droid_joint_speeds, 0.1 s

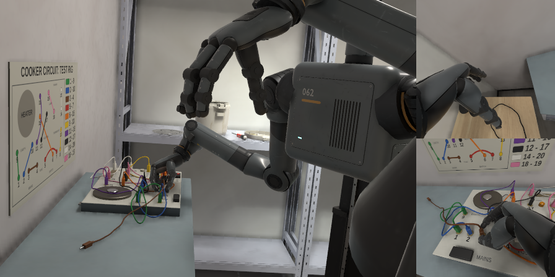R joints -22 10 64 111 67 -88 -2, 242 -562 52, 29 56 -77, 81 -57 -11, 7, tips 16 30 124, 25 63 125, 6 44 73, -13 40 65. L joints 63 71 -31 124 71 -97 60, 547 184 416, 0 0 -100, -100 0 0, 96, tips 17 13 122, 29 -106 123, 6 -107 125, -18 -107 121. Torso joints 733. Base. Camera 878 640 468, -55 -82 -17, -84 54 8

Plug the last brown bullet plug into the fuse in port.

[-0.03, 0.10, 0.08, 0.18, 0.09, -0.15, 0.21, 0.93, 0.000, 0.000, 0.000, 0.000, 0.000, 0.000, 0.000, 0.000, 0.000, 0.000, 0.000, 0.000, 0.00, 0.00, 0.00, 0.00, 0.00, 0.00, 0.00, 0.00, 0.000, 0.000, 0.000, 0.000, 0.000, 0.000, 0.000, 0.000, 0.000, 0.000, 0.000, 0.000, 0.000, 0.000, 0.000, 0.00]
